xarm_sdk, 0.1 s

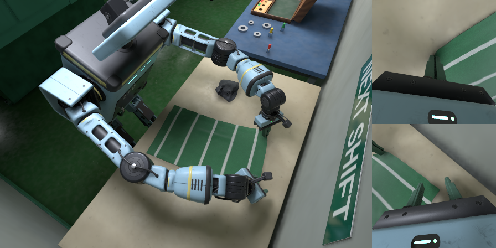R 751 -115 878, 36 54 -76, 84 -55 0, 52. L 695 141 837, 13 -9 -99, -58 -81 0, 2. Base. Camera 696 -494 1730, -32 47 -82, 86 50 -5
right.set_servo_cartesian([751.2, -115.0, 877.8, 179.9, -40.5, 56.8])
right.set_gripper_position(402)
left.set_servo_cartesian([694.7, 140.5, 836.6, -179.8, -8.8, -35.6])
left.set_gripper_position(19)
base.move(0.0, 0.0, 0.0)

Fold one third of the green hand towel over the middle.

right.set_servo_cartesian([752.1, -116.5, 877.1, 180.0, -40.5, 56.7])
left.set_servo_cartesian([694.0, 140.5, 833.5, -179.9, -8.6, -35.6])
left.set_gripper_position(0)
base.move(0.0, 0.2, 0.0)
